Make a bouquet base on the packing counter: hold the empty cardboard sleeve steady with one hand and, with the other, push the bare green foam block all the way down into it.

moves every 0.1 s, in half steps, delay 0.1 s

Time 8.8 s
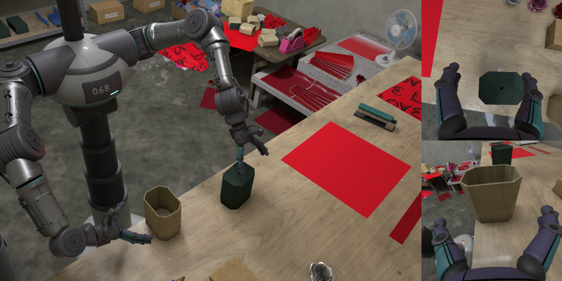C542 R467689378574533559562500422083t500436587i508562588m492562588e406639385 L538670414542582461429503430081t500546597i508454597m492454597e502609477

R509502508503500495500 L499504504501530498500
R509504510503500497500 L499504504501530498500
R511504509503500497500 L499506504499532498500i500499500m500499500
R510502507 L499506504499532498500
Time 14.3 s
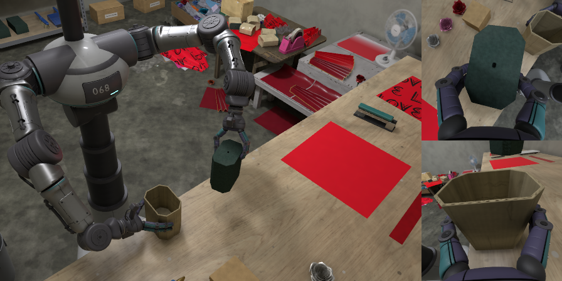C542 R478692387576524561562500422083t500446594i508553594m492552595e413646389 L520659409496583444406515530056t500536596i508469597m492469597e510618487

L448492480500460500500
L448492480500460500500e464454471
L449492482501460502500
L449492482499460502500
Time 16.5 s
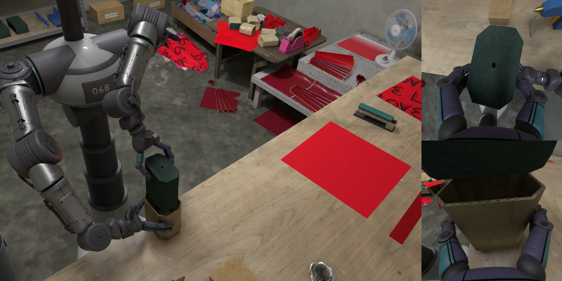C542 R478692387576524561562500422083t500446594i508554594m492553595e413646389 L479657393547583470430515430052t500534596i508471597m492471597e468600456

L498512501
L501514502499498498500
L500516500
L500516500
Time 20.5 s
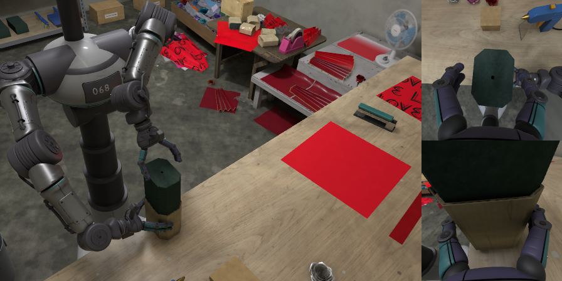C542 R478692387576524561562500422083t500447594i508552595m492551595e413646389 L481653389541583462422510438069t500540596i508460597m492460597e472599458

Lt500492500i500511500m500511500
Rt500510504i500493503m500493503 Lt500494500i500512500m500511500
Rt500508503i500494502m500494502 Lt500495500i500505500m500510500
Rt500507503i500495502m500495502 Lt500495500i500505500m500505500
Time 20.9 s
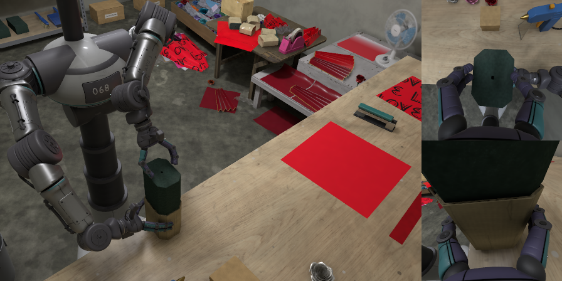C542 R478692387576524561562500422083t500447594i508552595m492551595e413646389 L481653389541583462422510438047t500530596i508473597m492472597e472599458

Rt500506503i500496502m500496502 Lt500494500i500503500m500504500
Lt500501500i500504500m500503500
Rt500507503m500495502 Lt500495499i500508499m500508499
Rt500509504i500493503m500493503 Lt500497500i500501500m500501500
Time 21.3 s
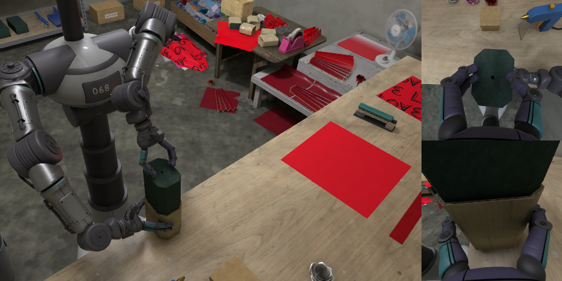C542 R478692387576524561562500422083t500447594i508553595m492552595e413646389 L481653389541583462422510438036t500525596i508477597m492478597e472599458

Rt500512505i500490504m500490504 Lt500495499i500502499m500502499
Rt500513505i500489504 L501506502t500499500i500497500m500497500
Rm500489504 L501514502i500498500
Rm500490504 L498520501
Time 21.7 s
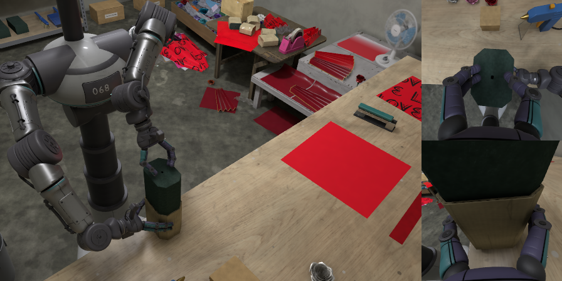C542 R478692387576524561562500422083t500447595i508552595m492552596e413646389 L481653390541583462422510438030t500522596i508480596m492481596e472600458

Ri500491503 L498520501
L500526500
L502532499
Rt500511504m500490503 L502532499t500502501
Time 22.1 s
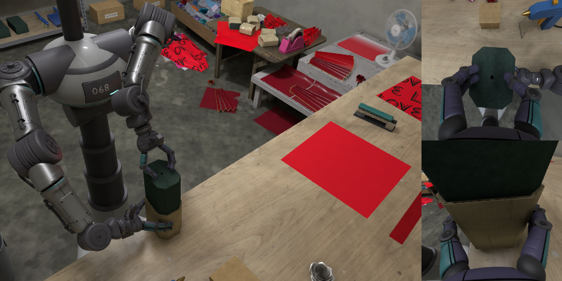C542 R478692387576524561562500422083t500447595i508552595m492552595e413646389 L481657390541583462422510438031t500521595i508479597m492479596e471600457

L501534502
L500536500
Rt500513505 L500534500m500499501
Ri500490504 L500534500e505518488
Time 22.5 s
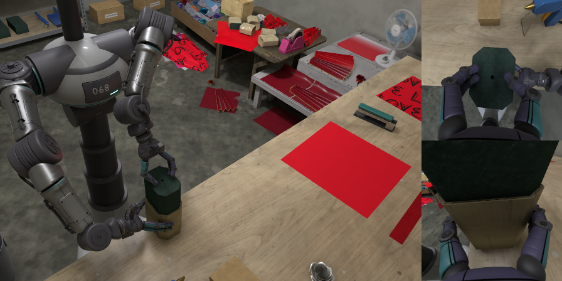C542 R478692387576524561562500422083t500447594i508552595m492551595e413646389 L481663390540583462422509438031t500521596i508479597m492479596e471602455

Rm500490504 L500536500t500503501
L500536500
L500534500
L500534500t500504501
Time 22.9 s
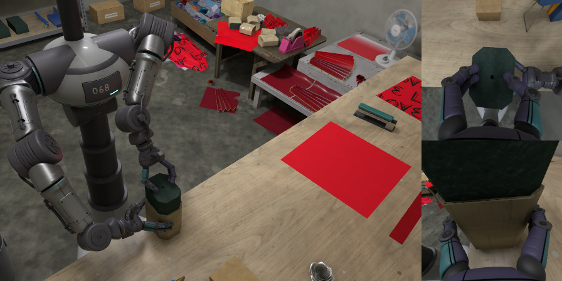C542 R478692387576524561562500422083t500447595i508552595m492552595e413646389 L481669389541583462422510438031t500521596i508479597m492478597e471605453

L500532500
L500530500
L502528499e486512489
L502526499t500505501e480510489
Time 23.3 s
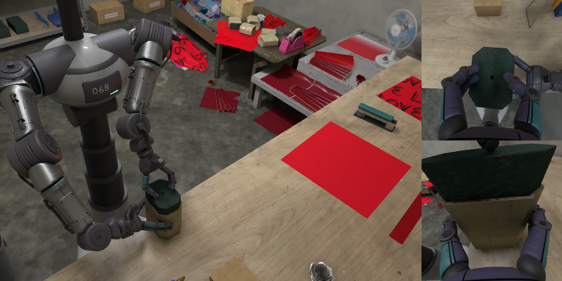C542 R478692387576524561562500422083t500447595i508552595m492552595e413646389 L481674390541583462422510438031t500521596i508479597m492478597e470608452

Rt500512504i500491503m500491503 L500522500e483508490
L500516500e490508495
L500510500e497506497
Rt500512504i500490504m500490504 L500496500
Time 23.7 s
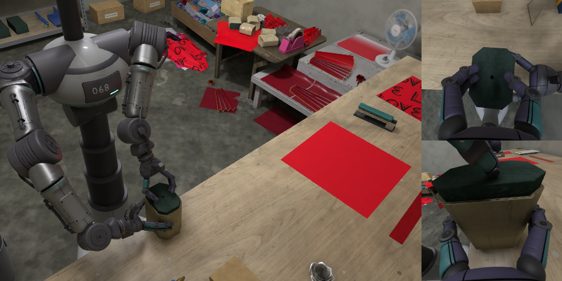C542 R478692387576524561562500422083t500447594i508552595m492552595e413646389 L481677390540583462422509438033t500522596i508479597m492478597e467608451

L500480500t500504501
L500472500t500501500
L501472502t500498499
L501484502t500497499
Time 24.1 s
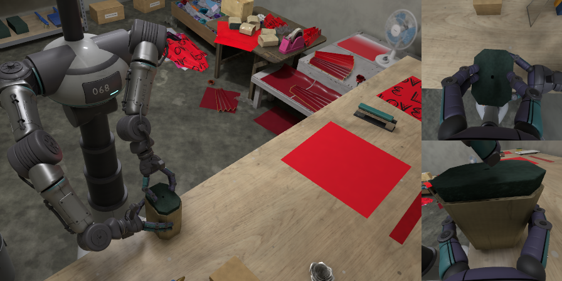C542 R478692387576524561562500422083t500447594i508552595m492552596e413646389 L481674389540583462422510438036t500526597i508479597m492478597e468607452

L500494500
hold
hold
Rt500510504i500492503m500492503 L493480506t500502500i500498500m500498499
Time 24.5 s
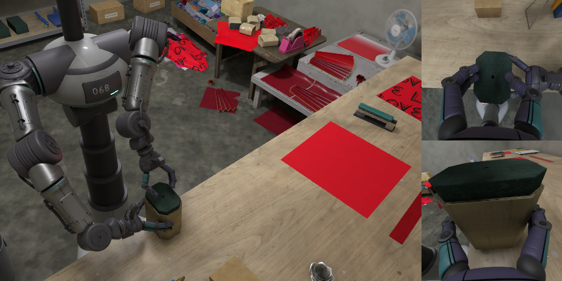C542 R478692387576524561562500422083t500447594i508552595m492552595e413646389 L481672389540583462422510438033t500523596i508479597m492478597e468606452

Rt500503501i500497501m500497501 L486460515t500505500i500494500m500495499
Rt500499500i500501500m500501500 L479440521t500508500i500491500m500492499
Ri500501500 L476428524t500510500i500489500m500489500
Rt500500499i500501500m500501500 L474424524t500511500i500488500m500488500e499456538
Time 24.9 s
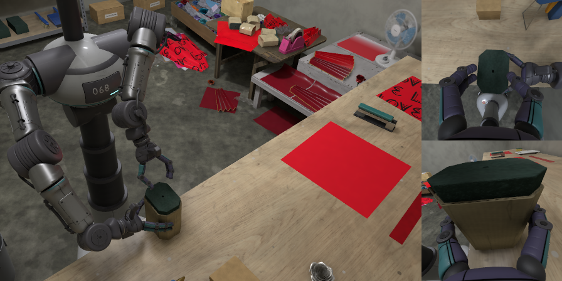C542 R478692387576524561562500422083t500445593i508553595m492553595e413646389 L478664392541583462422510438042t500527596i508474597m492474596e467600456

R498498499t500500499i500500499m500501499 L476428524t500512500i500488500m500488500
R485494490t500498498i500502498m500502498 L481442520t500511500i500488500m500488500
R470490477t500494495i500506495m500506495 L486460515t500512500i500489500m500489500
R459484468t500492494i500510493m500509493 L492478507t500507501i500491500m500491500
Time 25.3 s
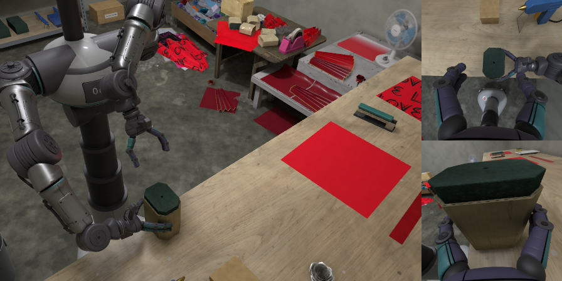C542 R477692386576524561563500422083t500444592i508554594m492554594e412645388 L473649397541583462422510438070t500541596i508460597m492460597e466592463

R454476463i500508495 Lt500506500
R451468462t500496498i500504498m500505497
R452464464t500499500m500502499
R460468470
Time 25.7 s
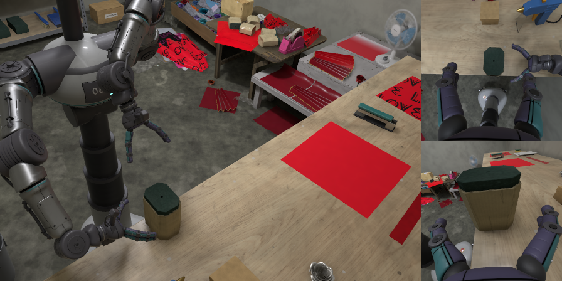C542 R467687378576524561562500422083t500436586i508563588m492563588e406642385 L472647398541583462422510438083t500550596i508451597m492450597e465590465

R471476479
R486486489
hold
hold
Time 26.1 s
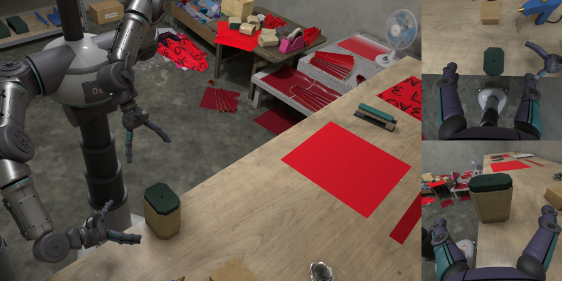C542 R461682374576524561562500422083t500436587i508563588m492563588e402638383 L472647398541583462422510438083t500550596i508451597m492451597e465591465

hold
hold
hold
hold
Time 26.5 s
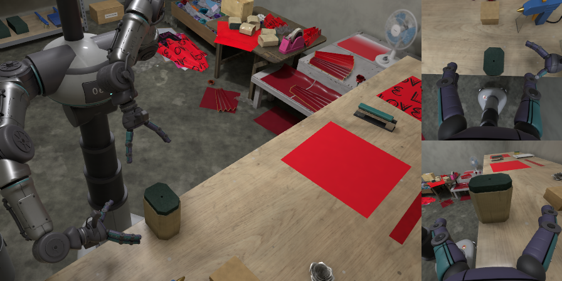C542 R461682373576524561562500422083t500436587i508563588m492563588e402638383 L472647398541583462422510438083t500550596i508451597m492451597e465591465

hold
hold
hold
hold
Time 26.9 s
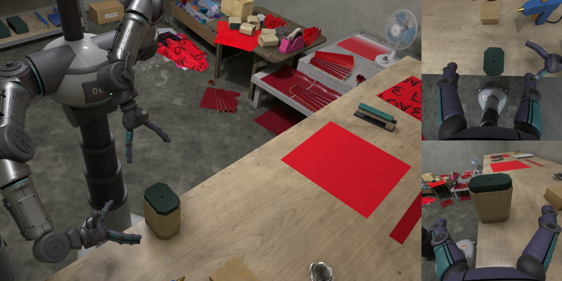C542 R461682374576524561562500422083t500436587i508563588m492563588e402638383 L472647398541583462422510438083t500550596i508451597m492451597e465591465

done
